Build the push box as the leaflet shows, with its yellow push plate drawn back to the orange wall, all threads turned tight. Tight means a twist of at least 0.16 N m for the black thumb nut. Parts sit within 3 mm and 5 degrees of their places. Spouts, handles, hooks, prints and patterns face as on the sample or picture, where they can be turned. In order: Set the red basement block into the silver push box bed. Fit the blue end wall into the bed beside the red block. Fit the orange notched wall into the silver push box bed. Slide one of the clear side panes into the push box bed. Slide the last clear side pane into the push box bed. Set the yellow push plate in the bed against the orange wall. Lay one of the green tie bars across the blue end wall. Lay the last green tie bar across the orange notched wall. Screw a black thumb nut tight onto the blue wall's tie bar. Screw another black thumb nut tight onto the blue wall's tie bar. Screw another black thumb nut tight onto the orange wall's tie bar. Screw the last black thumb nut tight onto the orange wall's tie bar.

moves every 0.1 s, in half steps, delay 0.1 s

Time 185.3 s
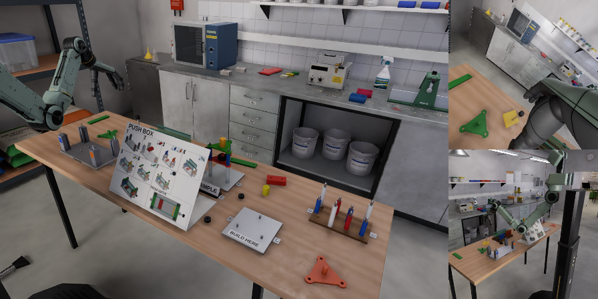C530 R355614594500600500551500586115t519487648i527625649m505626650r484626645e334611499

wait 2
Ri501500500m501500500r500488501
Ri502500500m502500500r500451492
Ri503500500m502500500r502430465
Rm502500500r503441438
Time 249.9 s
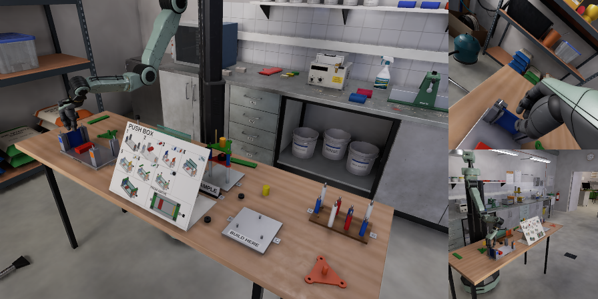C530 R317652570500600501414499551010t520541649i531571650m508571650r487549578e402604624

R596472478502468496500
R602484478502466496500
R604490480502466496500
R604492482502466496500
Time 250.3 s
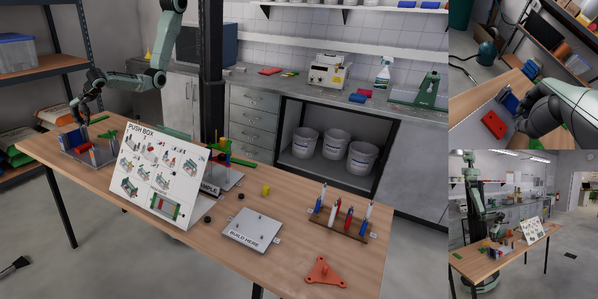C530 R338646565501600503404500529010t520541649i531571650m508571650r487549579e414610631

R604494484500464496500
R606494484500464496500
R606494486500466494500
R606494488500466494500
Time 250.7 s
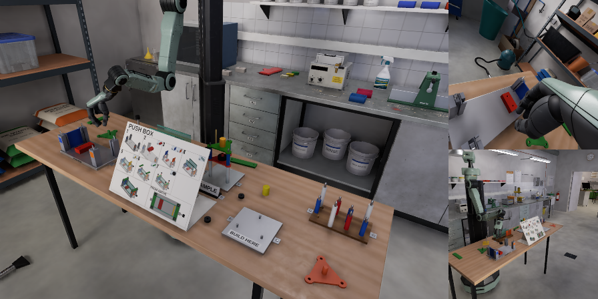C530 R362644562501600504400501503010t520541649i531571650m508571650r487549579e424614639

R606494488502464494500
R606494488502464494500
R606496488500466494500
R606496490500466494500
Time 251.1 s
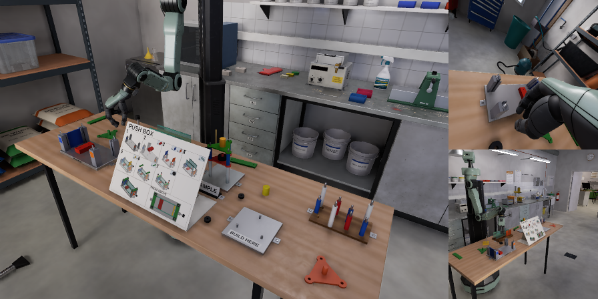C530 R385643560503600505403504477010t520541649i531571650m508571650r487549579e431616646

R606494490500464494500
R606496488500464494500
R606496488500466494500
R606496490500466494500
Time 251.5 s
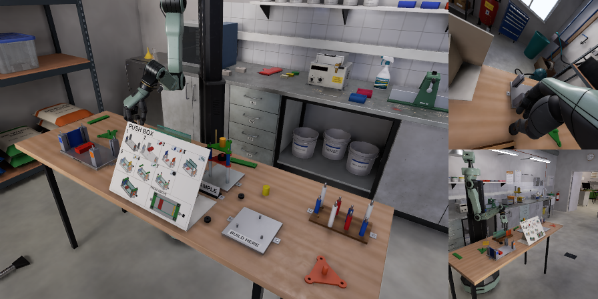C530 R408641557504600506413507452010t520541649i531571650m508571650r487549579e435617651

R606496490500466494500
R602498490500466494500
R598506490500468494500
R586520492500472496500
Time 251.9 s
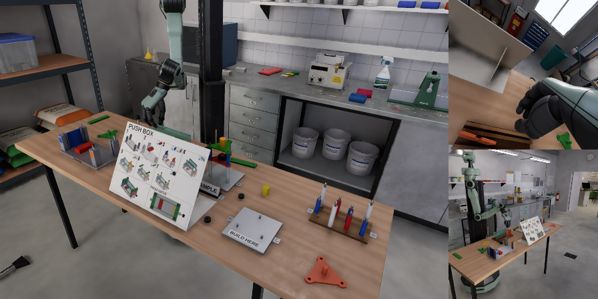C530 R431641555505600507428509431010t520541649i531571650m508571650r487549579e437617652

R570534494500476496500
R542540496500486496500
R516538498
R502522498
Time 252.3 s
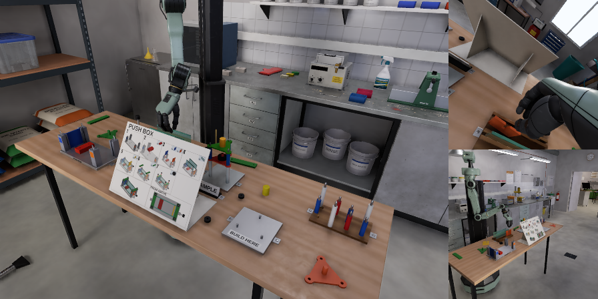C530 R443647554505599509438510422010t520541649i531571650m508571650r487549579e437618654

hold
R500500500
hold
hold
hold
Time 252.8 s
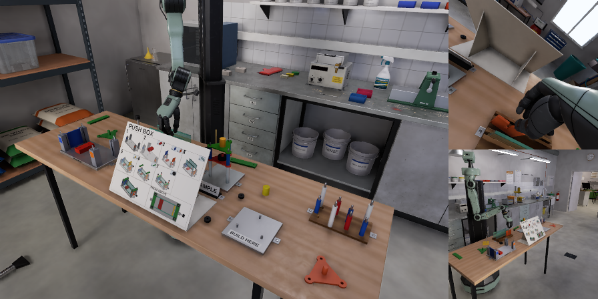C530 R443650554506599508438510422010t520541649i531571650m508571650r487549579e437618655

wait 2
R504516504500498500500
R506532508
R506538508
R502538506
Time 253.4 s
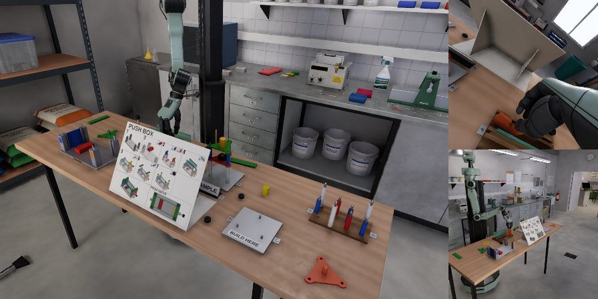C530 R444653555506599508439510422010t520541649i531571650m508571650r487549579e437618657

R500530502
R500522500
R498512498
R496504494
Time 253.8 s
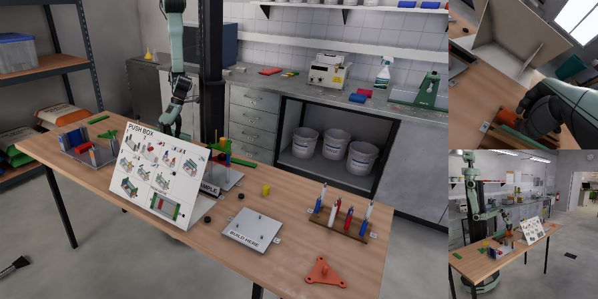C530 R444660555506599509439511422010t520541649i531571650m508571650r487549579e436618659

R494500492
R494500494
R498502498
R500504500
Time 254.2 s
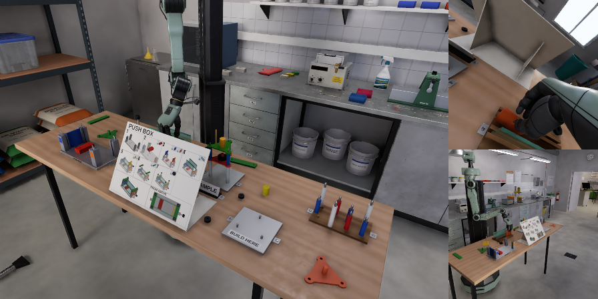C530 R443661554506599508439511422010t520541649i531571650m508571650r487549579e437618658

R502506502
R502506502
R500504500
R500502500
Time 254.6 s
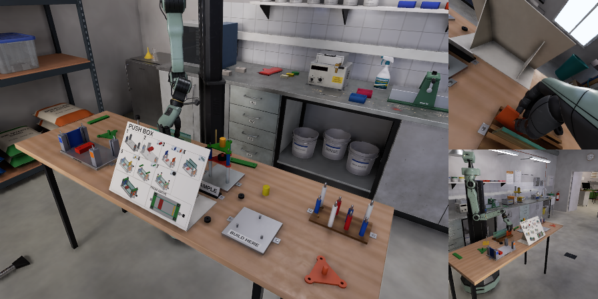C530 R444662554506599508439510422010t520541649i531571650m508571650r487549579e436618658

hold
hold
Rt500503500i500498500m501498500
Rt500506500i500495500m501495500
Rt500506500i500495500m500494500
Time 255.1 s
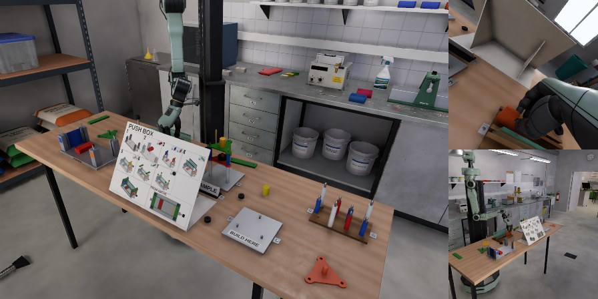C530 R444662554506599508439510422008t520543649i531570650m508570650r487549579e436618659

Rt500506500i500494500m500494500
Rt500502499i500499499m500499499
Rt500507497i499498499m500498498r500500499
Rt501512495i499496498m499496497r500500496
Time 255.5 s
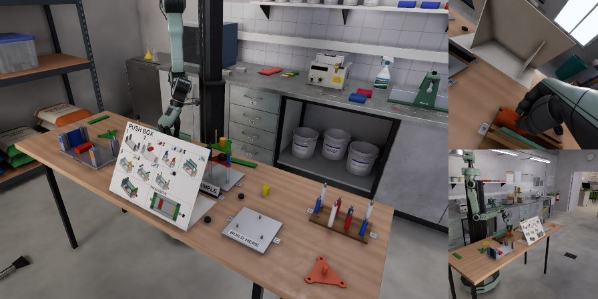C530 R444662554506599508439510422002t520545650i531566650m509566650r487549579e436618659

Rt501513495i499495498m499494497
Rt501511496i499494498r500500496
R500498500r500500497
R500488500t501507498i499496499m500496498r500500497
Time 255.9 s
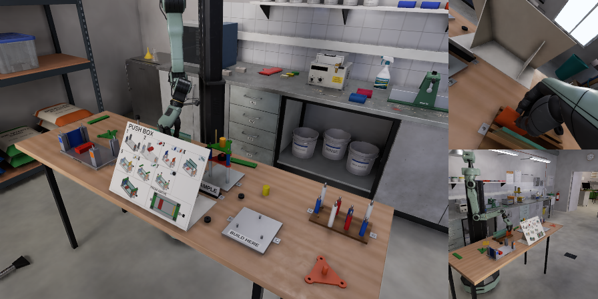C530 R444662554506599508439510422000t520547648i531566650m508566650r487549575e436618659

R498472500r500501497
R492454498500496500500r500501497
R484442494498490500500r500501497
R466448490498480500500t501509497r500501497
